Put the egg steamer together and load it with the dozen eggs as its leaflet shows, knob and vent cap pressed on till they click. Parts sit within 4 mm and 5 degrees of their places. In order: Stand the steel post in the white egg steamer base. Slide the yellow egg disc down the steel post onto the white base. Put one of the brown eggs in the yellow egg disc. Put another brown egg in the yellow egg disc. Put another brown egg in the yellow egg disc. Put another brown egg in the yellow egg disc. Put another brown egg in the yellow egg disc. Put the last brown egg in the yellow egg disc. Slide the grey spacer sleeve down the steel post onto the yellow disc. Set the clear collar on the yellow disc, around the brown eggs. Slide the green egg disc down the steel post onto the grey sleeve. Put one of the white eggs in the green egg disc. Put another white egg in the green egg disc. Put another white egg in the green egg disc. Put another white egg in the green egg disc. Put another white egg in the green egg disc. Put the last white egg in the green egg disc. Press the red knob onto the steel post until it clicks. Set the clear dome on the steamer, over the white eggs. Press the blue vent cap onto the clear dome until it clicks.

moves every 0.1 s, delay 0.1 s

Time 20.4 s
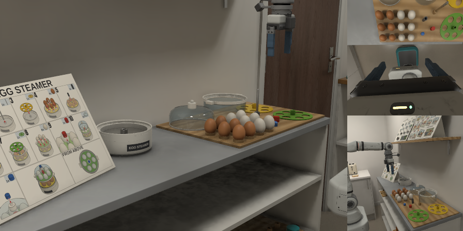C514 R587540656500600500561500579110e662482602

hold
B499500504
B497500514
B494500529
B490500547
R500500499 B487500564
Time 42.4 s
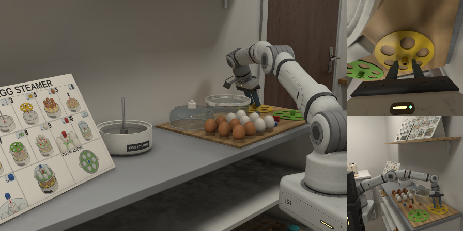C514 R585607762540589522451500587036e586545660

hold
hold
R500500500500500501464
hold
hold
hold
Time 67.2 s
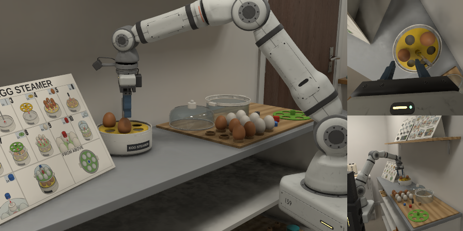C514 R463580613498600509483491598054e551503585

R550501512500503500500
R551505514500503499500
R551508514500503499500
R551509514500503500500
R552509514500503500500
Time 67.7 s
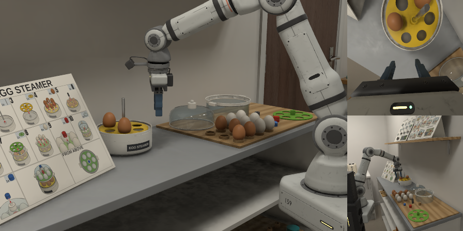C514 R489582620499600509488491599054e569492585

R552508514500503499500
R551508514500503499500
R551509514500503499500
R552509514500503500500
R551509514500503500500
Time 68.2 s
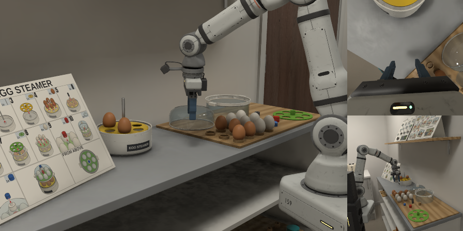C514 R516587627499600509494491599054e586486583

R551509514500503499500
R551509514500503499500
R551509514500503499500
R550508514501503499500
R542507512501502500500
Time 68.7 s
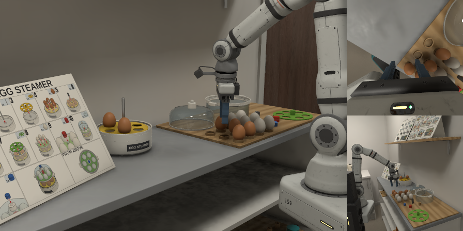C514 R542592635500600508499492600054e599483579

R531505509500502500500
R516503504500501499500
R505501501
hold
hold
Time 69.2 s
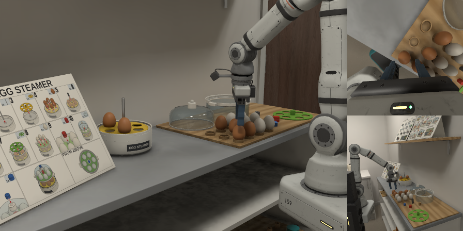C514 R553594638500600509501491600054e604483577

R500511501
R500521501
R500526501
R500522500
R500513499
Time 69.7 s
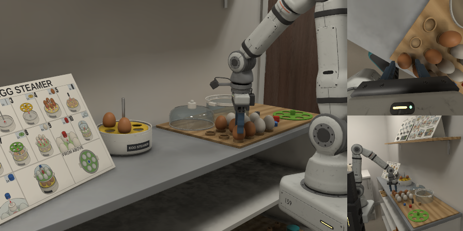C514 R553602638500600509501491600054e601483580

hold
hold
hold
R500500500500500500495
hold
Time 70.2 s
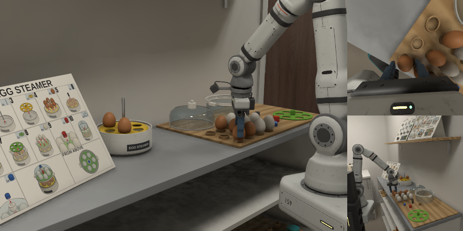C514 R553604638500600509501491600054e599484582

hold
R500500500500500500495
hold
R500500500500500500495
hold
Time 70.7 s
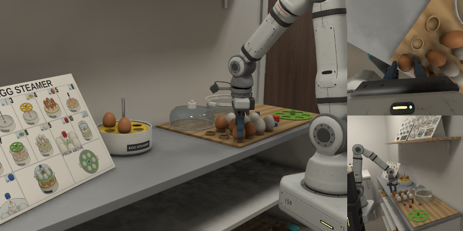C514 R553604638500600509501491600043e599484582

hold
R500498500
R499488500500500500495
R496477499500501500500
R483472496500505500500
R468474493500510500500
R456479490500512500500
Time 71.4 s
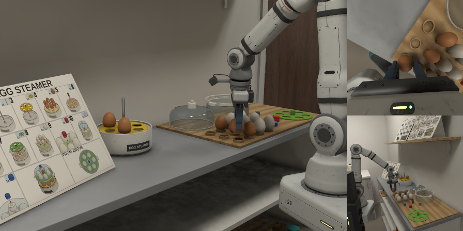C514 R550597637500600509504491600042e602483579

R451483488500512500500
R448486488500511501500
R447487488499511501500
R448487487499512501500
R448487487500512500500
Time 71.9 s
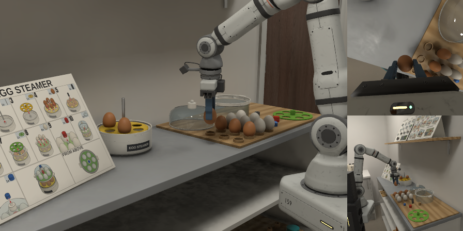C514 R526587631502600509524491597042e592485582

R448488487500511500500
R448489488500511500500
R448489488500511501500
R448488487500511501500
R448489487500511501500
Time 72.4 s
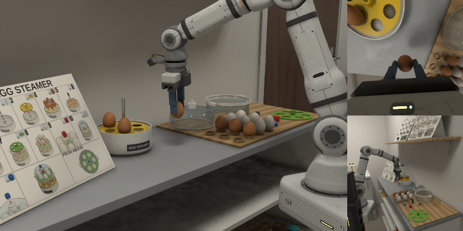C514 R499581624504600508544491589042e575490585

R448489487500511500500
R448490487500511500500
R447492487500511501500
R447495489500511501500
R448501491500511501500
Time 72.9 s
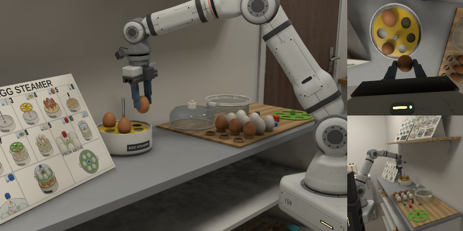C514 R471575617506600507561491579042e555500587

R453513496500511500500
R462524502500511500500
R474528507500508501500
R485525508500505501500
R494515506
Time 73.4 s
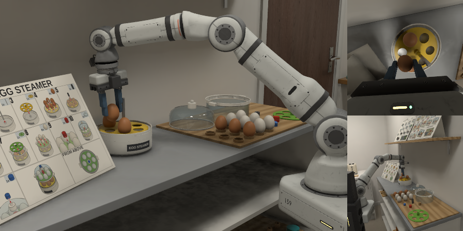C514 R450583616507600506575491566042e535518589

hold
hold
hold
hold
R500506500
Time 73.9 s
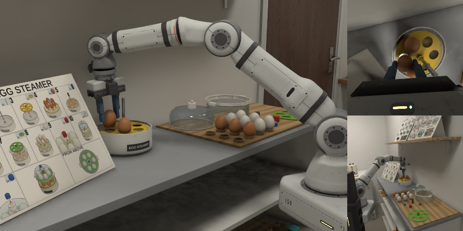C514 R448587617507600506576491564042e533521590

R500513499500501500500
R500514499
R500510499
R501505500
hold
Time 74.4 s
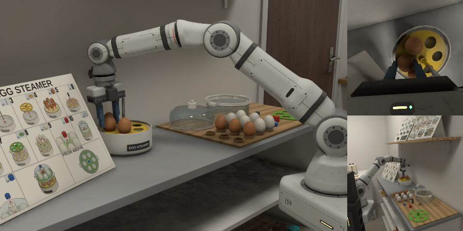C514 R448592617507600506577491564042e533522590

hold
R500501500500500500512
hold
hold
hold
hold
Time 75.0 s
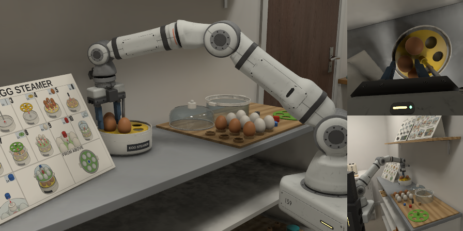C514 R448592617507600506577491564054e533521590

hold
R500492500
R500478500
R502465498499501500500
R506458494499503501500
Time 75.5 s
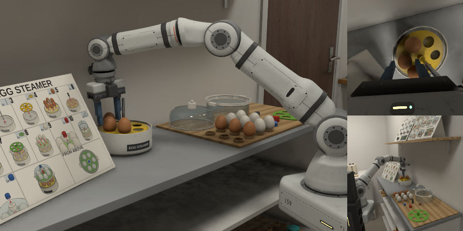C514 R448586617507600506577491564054e533521590

R515461495499506501500
R527471501499509502500
R538484513498510502500
R545494523498511502500
R548501528499510502500
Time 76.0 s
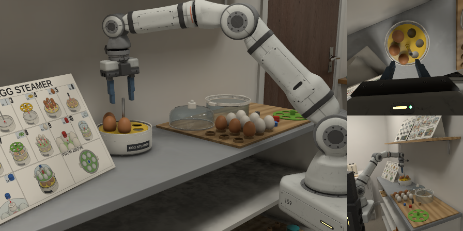C514 R460572619504600503585495553054e544509590

R548505529499510502500
R548508529499510501500
R547510530499510501500
R546512530499509502500
R547512529500509502500
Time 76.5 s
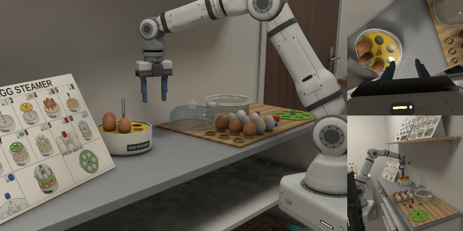C514 R485576634501600500593499537054e563497593

R547513529500509502500
R546514529500510502500
R546515529499510502500
R547515529499509502500
R547514529500509502500
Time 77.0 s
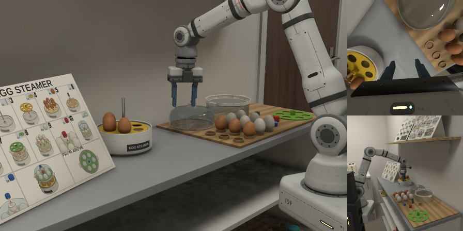C514 R509583649496600499598504521054e577491596

R547515529500510501500
R546515529500510501500
R546516529500509502500
R542514526501508502500
R534511521501506501500
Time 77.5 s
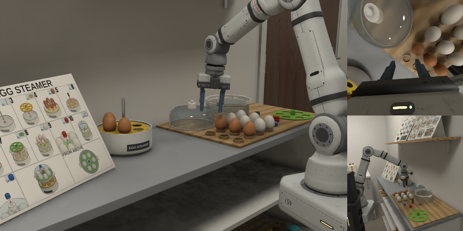C514 R533591665492600499600508504054e586490600

R522507514500504500500
R510503506500502500500
hold
hold
hold
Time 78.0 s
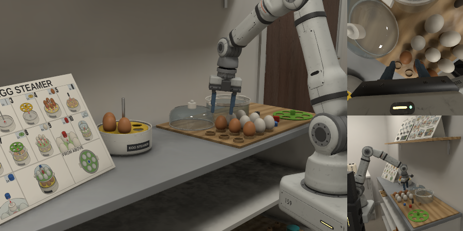C514 R540594670491600500600509499054e589490602

hold
R500511500
R500521500
R500526501
R500522500
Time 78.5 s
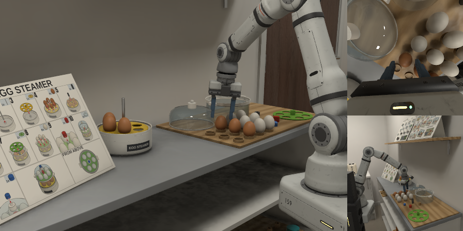C514 R540601670491600500600509499054e587491605

R500513500
R499504500
hold
hold
R500500500500500500495
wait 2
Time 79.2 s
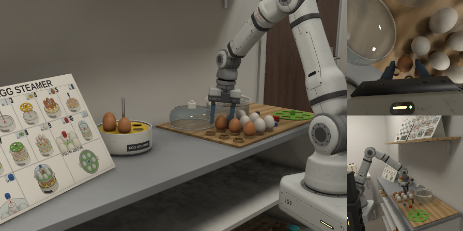C514 R540604670491600500600509499054e586492606

hold
R500500500500500500495
hold
R500500500500500500495
hold
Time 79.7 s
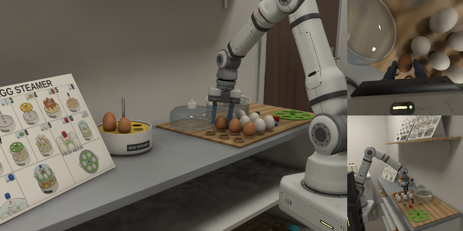C514 R540604670491600500600509499044e586492607

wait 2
R500498500500500500495
R499488500
R496477498500501500500
R485473490500503500500
R472478480500505500500
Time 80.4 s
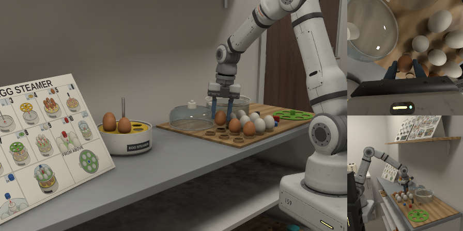C514 R539598669491600500600509498042e587491604

R460484473500506500500
R455488470500506500500
R454491469500506500500
R454493469499506500500
R453494468499506501500
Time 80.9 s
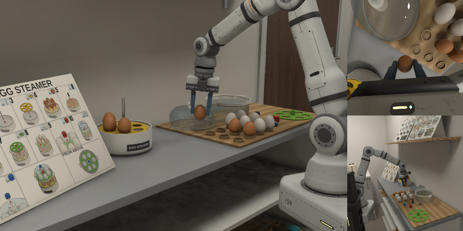C514 R518591654492600502599508487042e583490597

R453494468500506501500
R454493468500507501500
R454493469500506500500
R453494469499506500500
R453495468500506500500
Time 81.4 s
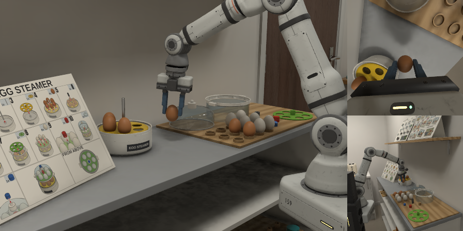C514 R494588638492600502597508476042e573492593

R453496468500506501500
R455498470500506501500
R462500475499505501500
R471502481500503500500
R485501489500502500500
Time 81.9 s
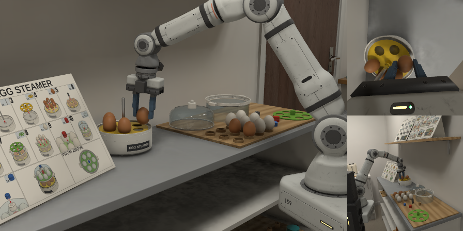C514 R472587623492600503594508466042e560498590

R495500496
hold
hold
R501507500
R501513499
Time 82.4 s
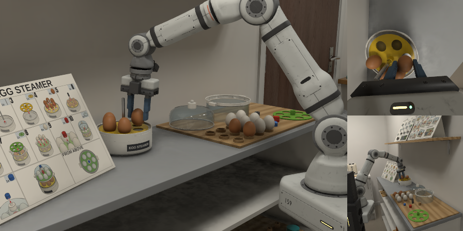C514 R470587621492600503593508465042e557500589

R501514500
R500510500
R501505500
hold
hold
